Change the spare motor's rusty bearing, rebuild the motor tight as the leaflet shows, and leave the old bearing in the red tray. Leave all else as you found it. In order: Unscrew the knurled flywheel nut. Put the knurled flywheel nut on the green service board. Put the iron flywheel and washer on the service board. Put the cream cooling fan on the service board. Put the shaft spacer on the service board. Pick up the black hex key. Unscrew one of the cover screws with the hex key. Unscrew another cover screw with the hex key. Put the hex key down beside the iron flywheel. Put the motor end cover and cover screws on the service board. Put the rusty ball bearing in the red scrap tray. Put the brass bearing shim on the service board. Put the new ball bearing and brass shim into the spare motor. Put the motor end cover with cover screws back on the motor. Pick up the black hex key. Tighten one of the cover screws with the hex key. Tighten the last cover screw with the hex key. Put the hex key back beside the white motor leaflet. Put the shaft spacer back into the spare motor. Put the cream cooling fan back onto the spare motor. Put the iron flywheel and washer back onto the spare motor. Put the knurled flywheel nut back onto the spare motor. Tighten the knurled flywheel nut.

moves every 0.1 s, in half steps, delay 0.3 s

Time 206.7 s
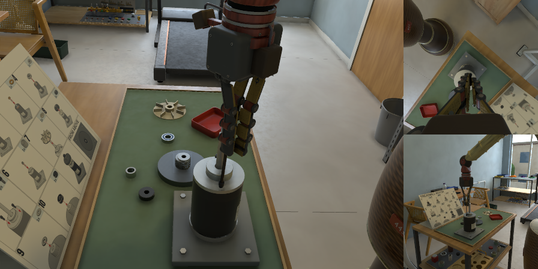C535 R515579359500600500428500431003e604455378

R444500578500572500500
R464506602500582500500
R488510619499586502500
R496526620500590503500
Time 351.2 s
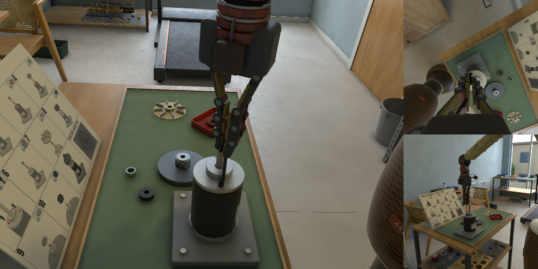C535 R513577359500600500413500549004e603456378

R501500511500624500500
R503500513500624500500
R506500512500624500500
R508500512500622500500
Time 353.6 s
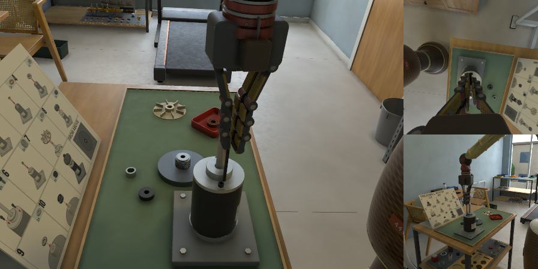C535 R515576359500600500405500467004e605454378

hold
hold
R499500502500550500500
R494500501498600499500
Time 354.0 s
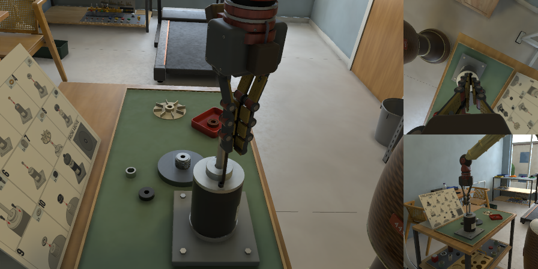C535 R515577359500600500413500450004e604455378

R492500501498622499500
R493500502500622500500
R493500505502622501500
R494500508500624503500
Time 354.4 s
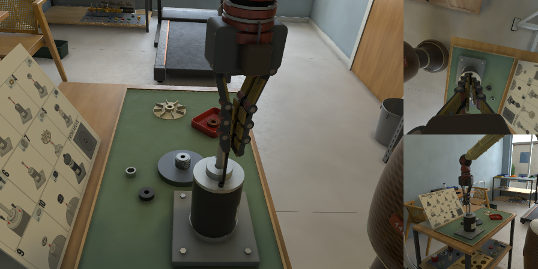C535 R515577359500600500401500484004e604455378

R495500509499624502500
R497500510499624502500
R498500512500624500500
R500500513500622500500
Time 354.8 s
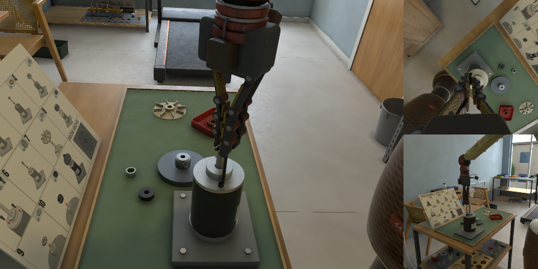C535 R513577359500600500426500567004e602456378

R503500513500622500500
R506500512500624500500
R510498510500622500500
R510498510500614500500
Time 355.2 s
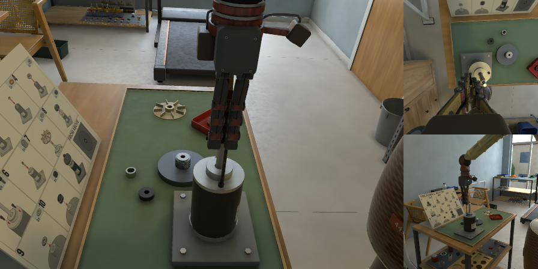C535 R512577361500600500507500600004e602456379

R509498508500572500500
R505498504501526498500
R503498503501504498500
hold
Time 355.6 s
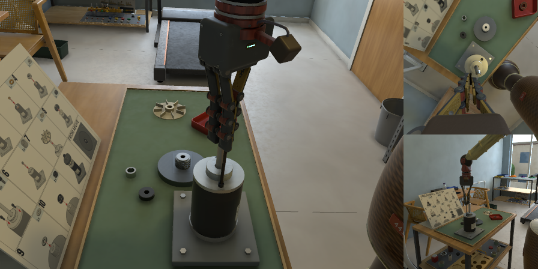C535 R512578362500600500575501566004e603455380

R503496503501496498500
R502492501503482500500
R500486500502462501500
R497488497500426500500
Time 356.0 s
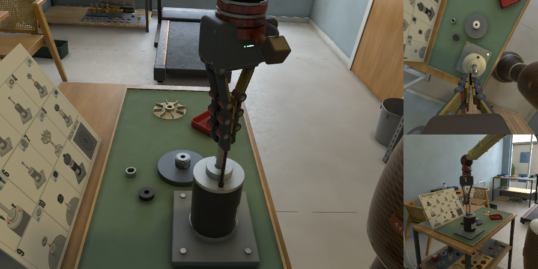C535 R513578363500600499588500548004e603455380

R497492495500396500500
R496496492500382500500
R498496490500380500500
R501496493500378500500
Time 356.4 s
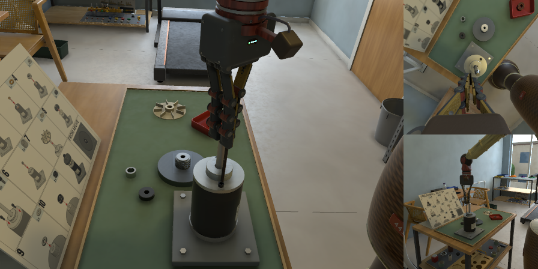C535 R513576363500600500576500565004e603455379

R503496493500378500500
R506496492500378500500
R508498493500378500500
R509498495500378500500
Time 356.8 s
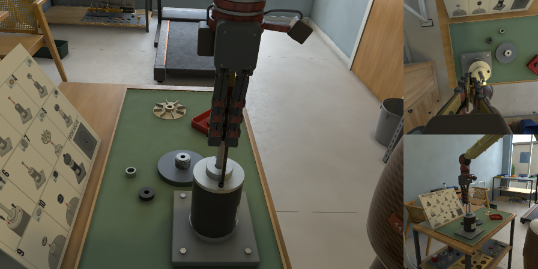C535 R512576361500600500489500599004e602455379

R511496496500380500500
R511496499500380500500
R512496502500378500500
R512498504500378500500
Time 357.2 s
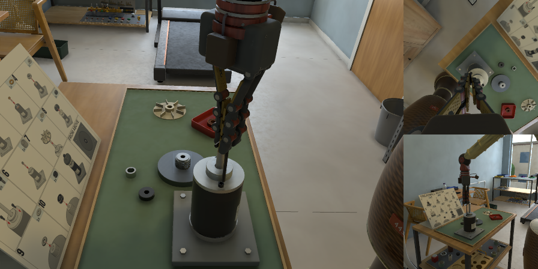C535 R513576359500600500415500553004e603455378

R509496505500386500500
R506498505500428500500
hold
R503498503500496500500
